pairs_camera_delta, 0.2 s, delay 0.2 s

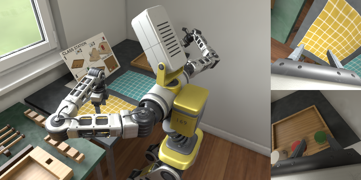R 337 -352 1563, -50 29 82, 70 -43 58, 72. L -177 97 992, 0 80 60, 16 -59 79, 78. Base. Camera 1660, 0 -80 -60

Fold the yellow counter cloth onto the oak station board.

R: position x=-57 y=+40 z=-61 rotation rx=-7.0 ry=-5.7 rz=-15.7 grip=-6 | L: position x=-31 y=+18 z=+8 rotation rx=-0.1 ry=-22.5 rz=-16.9 grip=-15 | base forward=+0 left=+0 turn_left=+0.0
